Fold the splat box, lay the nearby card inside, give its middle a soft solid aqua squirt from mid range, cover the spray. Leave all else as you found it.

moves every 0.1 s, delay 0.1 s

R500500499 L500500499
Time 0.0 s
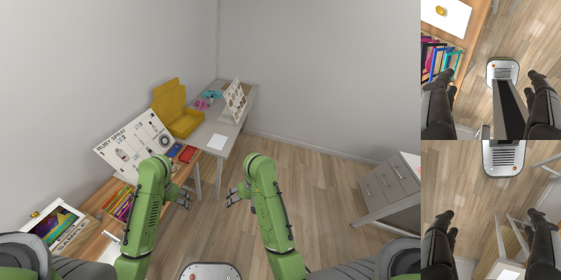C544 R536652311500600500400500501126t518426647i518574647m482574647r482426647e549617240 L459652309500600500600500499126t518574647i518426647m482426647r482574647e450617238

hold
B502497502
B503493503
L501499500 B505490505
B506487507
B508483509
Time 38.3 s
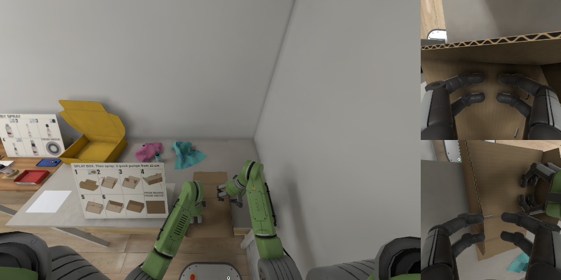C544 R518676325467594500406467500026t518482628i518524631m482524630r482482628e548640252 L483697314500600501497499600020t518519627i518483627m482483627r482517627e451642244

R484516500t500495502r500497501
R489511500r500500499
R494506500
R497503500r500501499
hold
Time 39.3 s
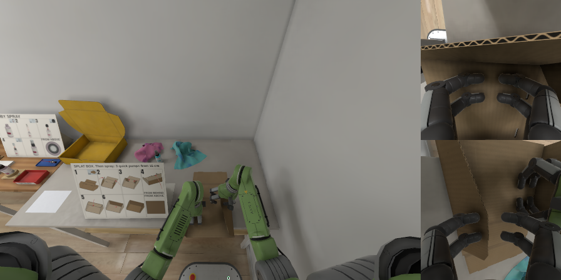C544 R513682325469595500405469500033t518475631i518524631m482524630r482476630e547641252 L482697314500600501497499600020t518519627i518482627m482483627r482518627e451642244

R531495503500501487500
R531502507500501487500
R527511514500500487500
R520517522500500487500
R511516526500500490500
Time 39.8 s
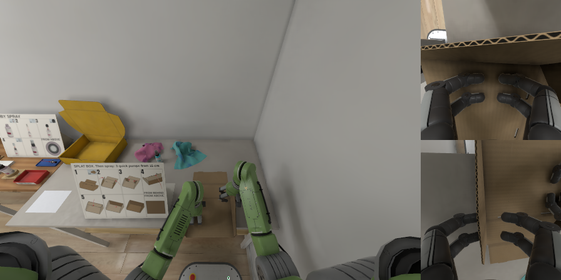C544 R527684329489599500401489501032t518476631i518524631m482524630r482476631e547639254 L482697314500600501497499600020t518519627i518482627m482483627r482518627e451642244

R503513527500500493500
R498511526500500496500
R496509526501500497500
R493508524501500497500
R489506521501499498500
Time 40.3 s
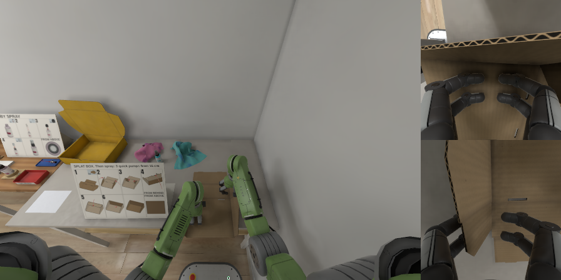C544 R528690342499600500400499501032t518476631i518524631m482524630r482476631e544638266 L482697314500600501497499600020t518519627i518482627m482483627r482518627e451642243

R482504513501495499500
R476501504501489500500
R474500494500480500500t500501499
R476500488500472500500t500502499
R479500484500468500500
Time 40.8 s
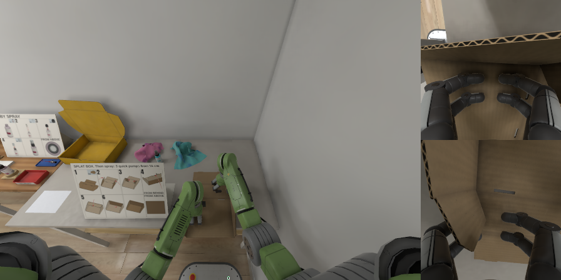C544 R518692345500600500402500479034t518474631i518524631m482524630r482476631e540637272 L482697314500600501497499600021t518519627i518482627m482482627r482518627e451642243

R482500482500467500500
R486500480500468500500t500503499
R490500479500468500500
R494500477500468500500
R497500476499468500500
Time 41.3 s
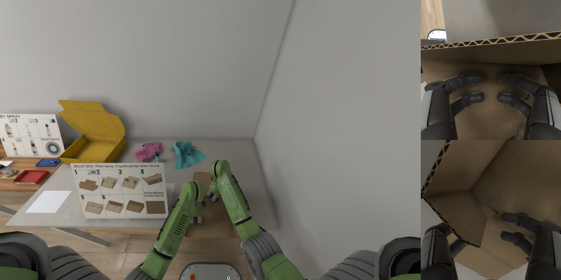C544 R510691335500600501431501428032t518476631i518524631m482524630r482476631e539638265 L482697314500600501497499600021t518519627i518482627m482482627r482518627e451642243

R500501476499468500500t500502499
R503501476499468500500
R507501475500469500500e510496476 Le499503499
R510500477500473500500
R507497486500483500500
